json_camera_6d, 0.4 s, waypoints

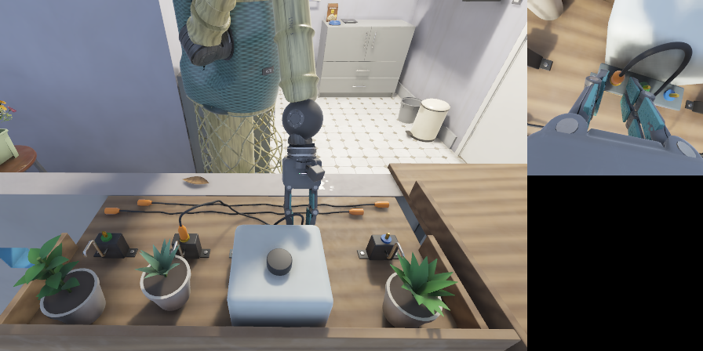R 83 107 604, 0 98 18, -100 0 1, 32. Camera 559, 0 -77 -64
{"arm": {"position": [0.083, 0.107, 0.604], "rotation": [-0.008, 0.175, -0.984, -1.000, -0.001, 0.008], "gripper": 0.032}}

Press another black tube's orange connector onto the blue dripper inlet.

{"arm": {"position": [0.115, 0.043, 0.630], "rotation": [-0.284, 0.379, -0.881, -0.953, -0.010, 0.304], "gripper": 0.032}}
